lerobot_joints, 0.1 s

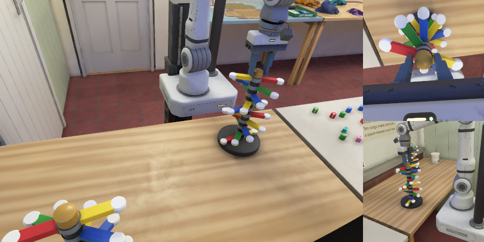R joints -11 -5 112 0 73 -164, 421 70 1198, 0 0 -100, -8 -100 0, 39. Torso joints 520. Base. Camera 983 -379 1522, -73 26 -63, 30 95 5
{"j1.pos": -11.0, "j2.pos": -5.1, "j3.pos": 111.9, "j4.pos": -0.1, "j5.pos": 73.0, "j6.pos": -164.3, "grip.pos": 35, "t1.pos": 519.6, "forward.pos": 0.0, "left.pos": 0.0, "turn_left.pos": 0.0}

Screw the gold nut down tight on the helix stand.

{"j1.pos": -11.0, "j2.pos": -5.1, "j3.pos": 111.9, "j4.pos": -0.1, "j5.pos": 73.0, "j6.pos": -164.4, "grip.pos": 25, "t1.pos": 519.6, "forward.pos": 0.0, "left.pos": 0.0, "turn_left.pos": 0.0}
